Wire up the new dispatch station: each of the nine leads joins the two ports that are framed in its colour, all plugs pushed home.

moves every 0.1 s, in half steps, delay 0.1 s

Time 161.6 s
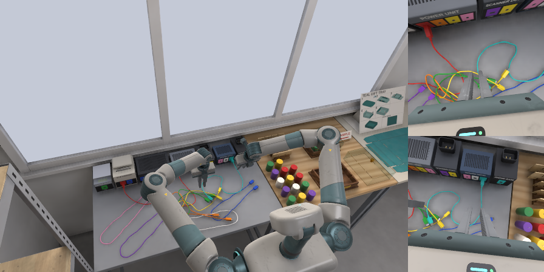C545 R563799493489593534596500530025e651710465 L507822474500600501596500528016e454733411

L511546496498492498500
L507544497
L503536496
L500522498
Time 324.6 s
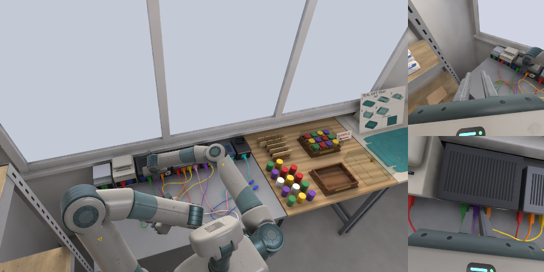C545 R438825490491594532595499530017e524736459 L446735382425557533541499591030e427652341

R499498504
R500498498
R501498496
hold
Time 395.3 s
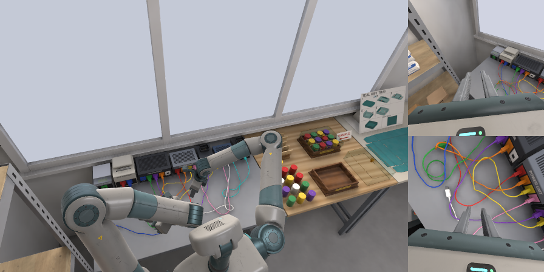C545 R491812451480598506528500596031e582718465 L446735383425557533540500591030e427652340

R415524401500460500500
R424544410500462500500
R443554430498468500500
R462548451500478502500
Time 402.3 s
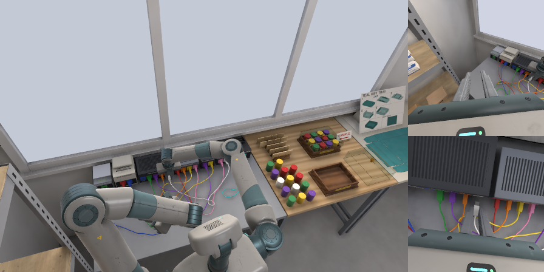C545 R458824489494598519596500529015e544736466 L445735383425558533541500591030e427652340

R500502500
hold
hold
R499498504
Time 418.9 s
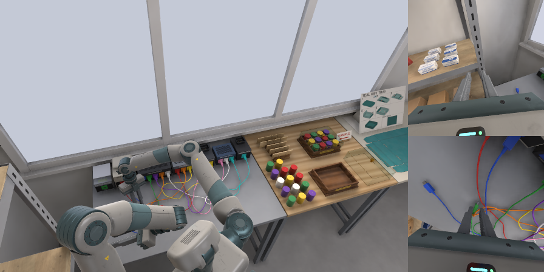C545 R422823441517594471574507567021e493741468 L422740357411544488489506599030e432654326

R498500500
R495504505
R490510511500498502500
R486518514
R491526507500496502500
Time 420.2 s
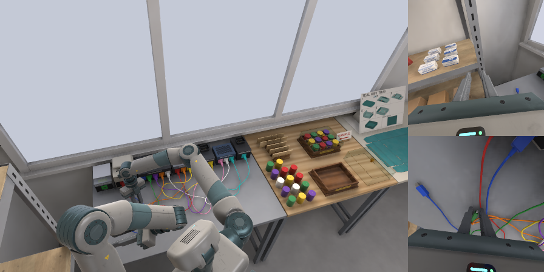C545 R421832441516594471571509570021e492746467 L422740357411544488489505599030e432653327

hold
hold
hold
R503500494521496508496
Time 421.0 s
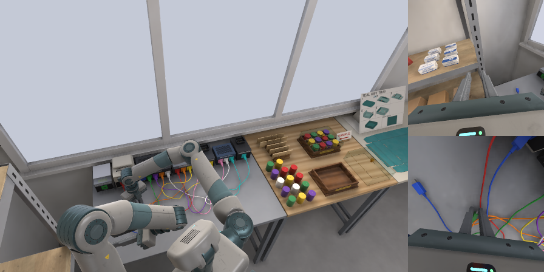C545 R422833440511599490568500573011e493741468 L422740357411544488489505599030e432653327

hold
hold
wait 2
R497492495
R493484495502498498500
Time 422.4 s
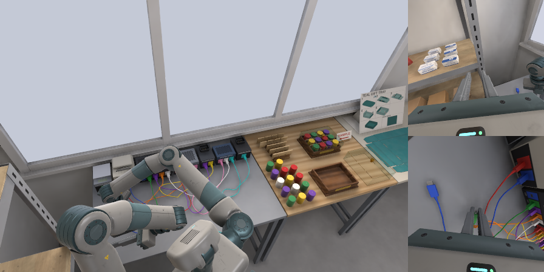C545 R409828438520594527542467584011e469732449 L421740357411544488489506599030e432654327

R442494492547454498500
R446496493543456499500
R457496493534466502500
R471496493524476504500
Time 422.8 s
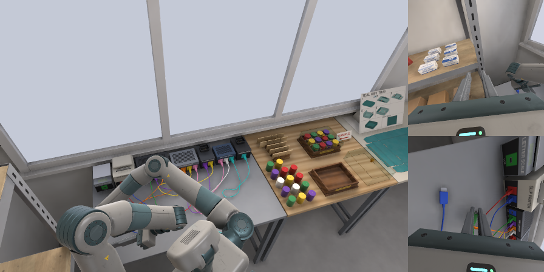C545 R399827437510581558517441579011e456730435 L422740357411544488489506599030e432654327

R485496495
R494498497504496501500
hold
R502500498500500500500
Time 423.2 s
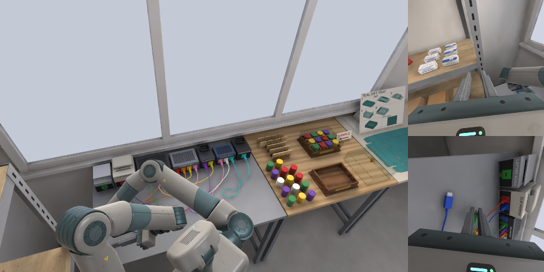C545 R394827437502574567510433574011e453730430 L421740357411544488489505599030e432654327

hold
hold
hold
hold
hold
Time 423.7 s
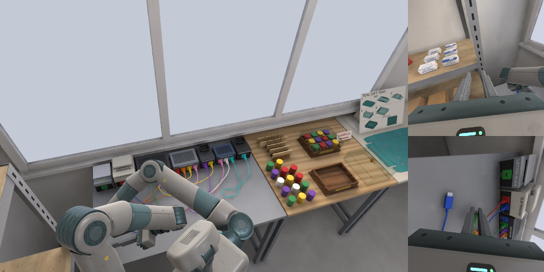C545 R395827437502574567510433574011e453730430 L421740357411544488489505599030e432654327

R502498500
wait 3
R494496499504502501500
R484496501508504501500
R467496503515506505500e473536467
R452498506521508506500e468558460
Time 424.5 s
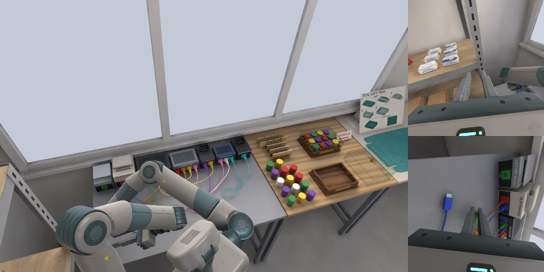C545 R393827437502573568511432572011e452731428 L422740357411544488489505599030e432654327

R444498507528510505500e461576445
R442498507528510505500e462578439
R453502504522506504500e470564448
R467508503
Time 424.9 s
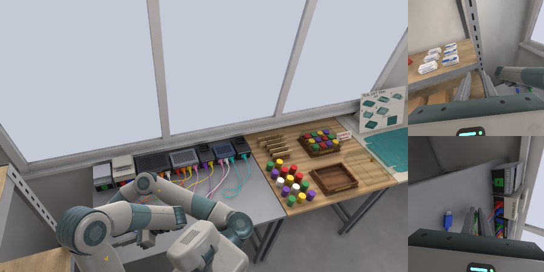C545 R384827438505562578516422561011e446742420 L421740357411544488489505599030e432654326

R482510501506500501500
R492508501502500500510e497526491
R496504499500500500507e502522500
Re502516502
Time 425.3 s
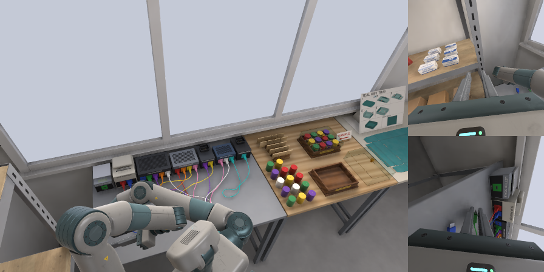C545 R379829439506558581518419556021e443749414 L421740357411544488489505599030e432654327

R494498497
R489494492500500502515
R482486485489496506500
R480474485476490512500
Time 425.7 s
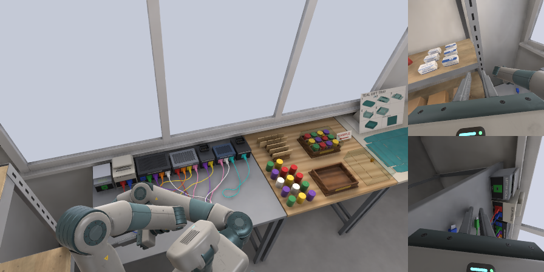C545 R378829438506558581518420557023e443751414 L421740357411544488489505599030e432653327

R486466489454482521500
R498456498437478528500
R518458501426476530500
R534466502422476532500
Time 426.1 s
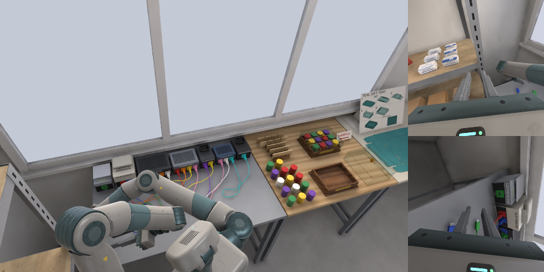C545 R375824436493576565519437576033e451741428 L421740356411544488490505599030e432653327

R544482503424478528500
R544494503429482525500
R536500502444486519500
R524502502461492514500
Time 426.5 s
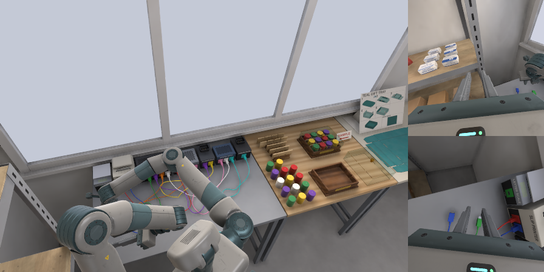C545 R381820437472593522514482597033e476739457 L422740357411544488490505599030e432653327

R512500500481496507500
R505500497491498503500
hold
hold
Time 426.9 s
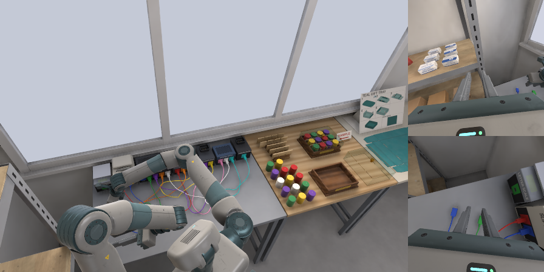C545 R384821437466594504511500599033e486744464 L422740357411544488489506599030e432653327

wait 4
R501498496
hold
hold
hold
R508498503500502500500
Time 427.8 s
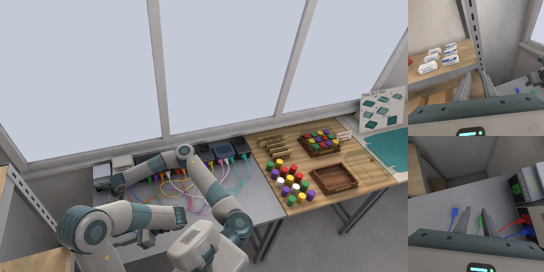C545 R384821437466594504511500599033e486744464 L422740357411544488489506599030e432653327

R519500509502506502500
R537506520501514504500
R549516524501520506500
R543536523501522506500
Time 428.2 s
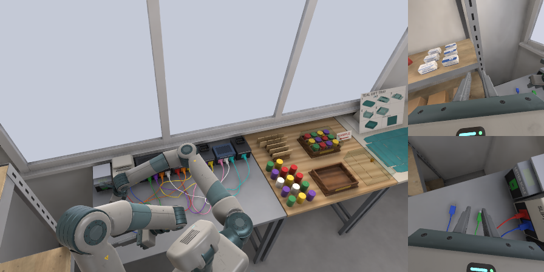C545 R390822441464593507518500598033e492744467 L421740357411544488489505599030e432653327

R530552515501520504500
R513552504502512502500
R504538501
R500522498
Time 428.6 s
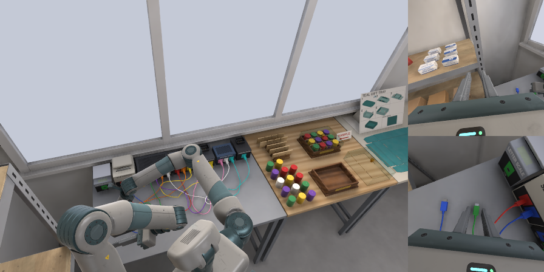C545 R393831443463592511527500596033e494750468 L422740357411544488489506599030e432653327

R500510498
hold
hold
hold
R500500498500500500467
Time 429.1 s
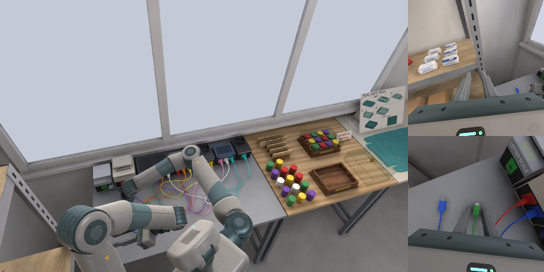C545 R393833443462592511527500596033e494751468 L422740357411544488489506599030e432653327

hold
hold
R502498498
R502496498
R500484498
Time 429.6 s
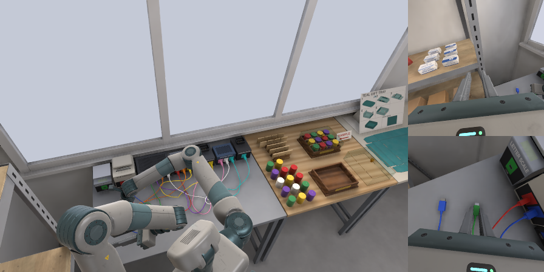C545 R393833443462592511527500596017e494751468 L422740357411544488489506599030e432653327

R494468501500504500500
R483450507500526500500
R467444515500550500500
R452456522502572500500
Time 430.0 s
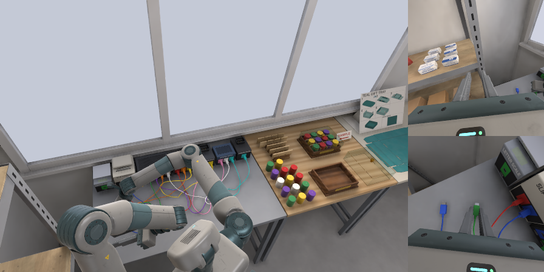C545 R392827444464592514535500593017e493748468 L422740357411544488489506599030e432653327

R440472531502582500500
R433488536504588503500
R433496539504590503500
R434504546504582503500
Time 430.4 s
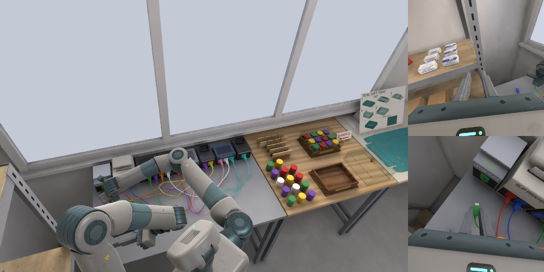C545 R381823450475592530577500564017e479746459 L421740357411544488489506599030e432653327

R437506550504568503500
R449508552504544503500
R464510549
R479506539
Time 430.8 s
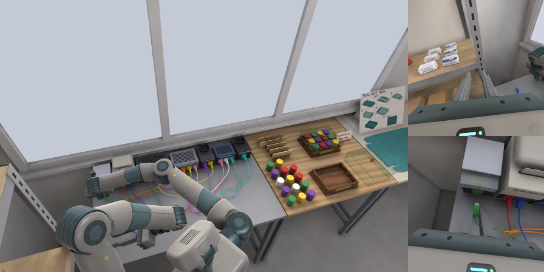C545 R370824459489592538595499530017e462749444 L421740357411544488489505599030e432653327

R490504525
R496500512
hold
hold
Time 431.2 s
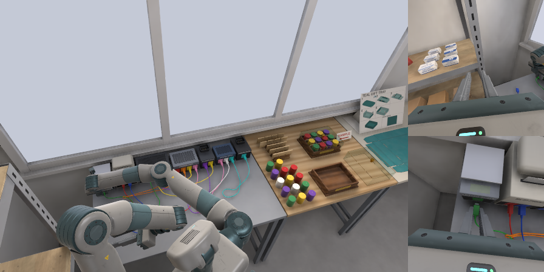C545 R368825463488591539596500529017e460751441 L422740357411544488489505599030e432653327

hold
R502498500500498500500
R502498502
R501498508
R498498512
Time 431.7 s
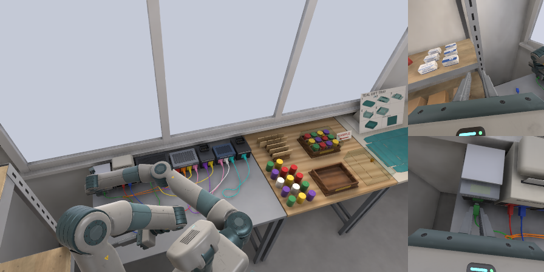C545 R367825464488591539595500530017e460751441 L421740357411544488489505599030e432653327

R497498518
R495496519
R495496519
R494500521500498502500
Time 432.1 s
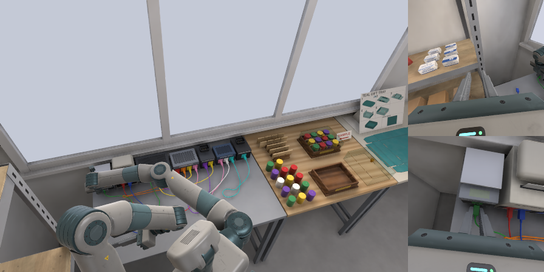C545 R367825466488592538595500530017e459751441 L422740357411544488489505599030e432653327

R494500523
R491500527
hold
R494502525
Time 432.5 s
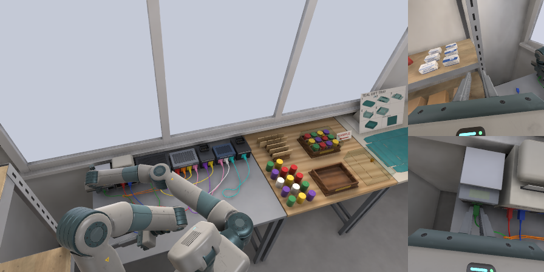C545 R367825466489593536595500530017e458751439 L422739356411544488489505599030e431654327

R495502515
R499500506
R500500502
R500500500
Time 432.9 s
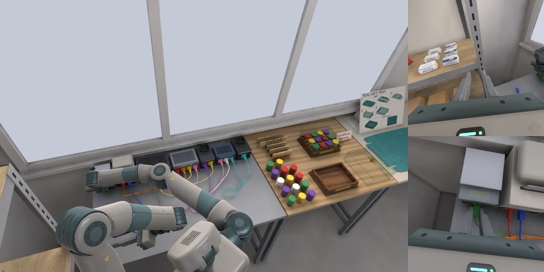C545 R367825467488592538595500530017e459751440 L421740357411544488489505599030e431654327

R500500500
hold
R500500500
hold
hold
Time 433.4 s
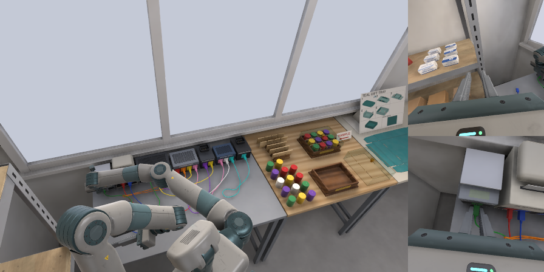C545 R367825467488592538595500530017e459751441 L421740357411544488490505599030e432653327

R499500504
R499500508
R495500515
R494500523
R493500527
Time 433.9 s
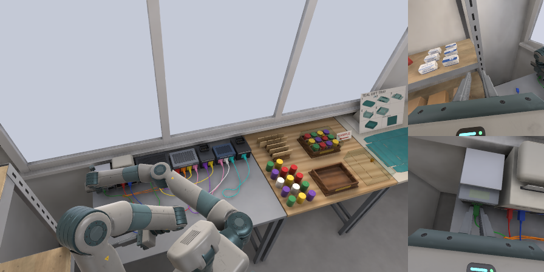C545 R367825467488592538595500531017e459751440 L422740356411544488489505599030e432653327

R491500531
hold
hold
R495502517
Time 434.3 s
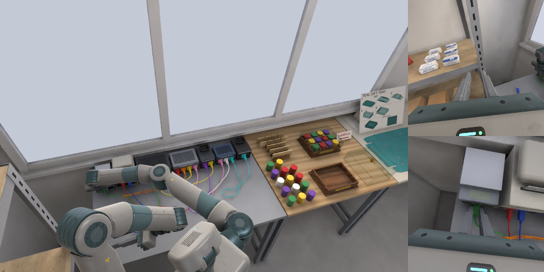C545 R367825467489593535595500530017e458752439 L422739356411544488489505599030e431654327

R499502506
R500502502
R502500498
hold
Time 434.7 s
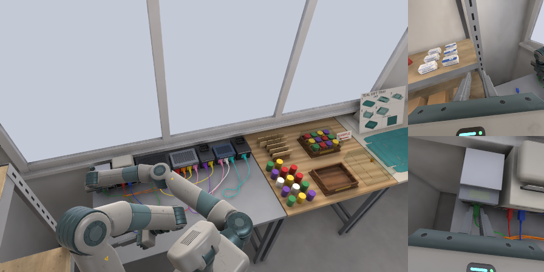C545 R367825467488592538595500530017e459751440 L421740357411544488489505599030e431654327

hold
hold
hold
hold
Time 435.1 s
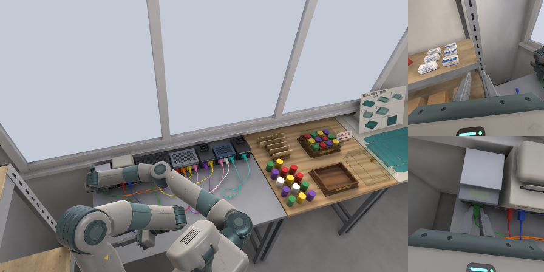C545 R367825467488592538595500530017e459751441 L421740357411544488490505599030e432653327

R503500492
R505500485502500500500
R505500483506500501500
R505500483510500504500
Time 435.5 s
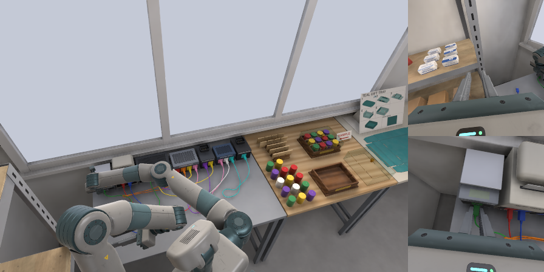C545 R367825467487590541595500530017e460750442 L421740357411544488490506599030e432653327

R507502483513500504500
R506502489515500505500
R501500496512500504500
hold
